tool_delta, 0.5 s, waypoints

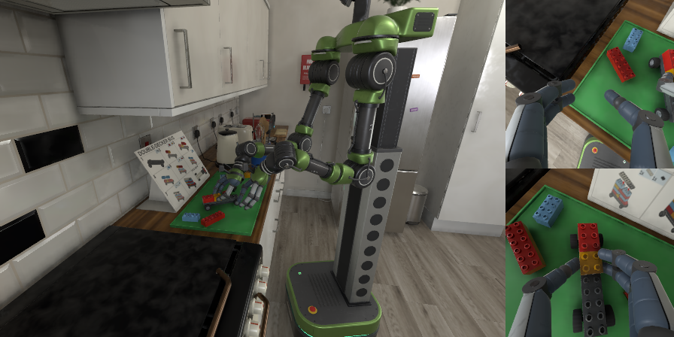R -153 491 966, -65 76 -8, -32 -17 93, 24, tips 0 -20 144, 12 20 146, -12 22 146. L -39 436 811, -56 78 -26, -32 9 94, 42, tips 0 31 145, 12 -29 147, -12 -29 147. Base. Camera 1460, 0 35 94, 100 0 0

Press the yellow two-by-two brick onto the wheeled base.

R490497510498500498485t500527487i500478491m500475490 L500500501500500500501t500500500i500500500m500500500 B500500500
